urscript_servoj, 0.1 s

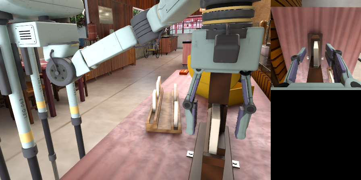R joints -13 113 87 70 -111 -101 -148, 763 -246 972, 0 0 -100, -100 3 0, 60. Torso joints 577. Base. Camera 745 -537 1116, -37 88 -30, 93 38 -4
servoj([-0.2273, 1.9718, 1.5098, 1.2176, -1.9350, -1.7571, -2.5806])
rq_move(127)
set_torso([0.577])
set_base([0.000, 0.000, 0.0000])

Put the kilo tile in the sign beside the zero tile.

servoj([-0.2176, 1.9827, 1.5018, 1.1965, -1.9391, -1.7747, -2.5748])
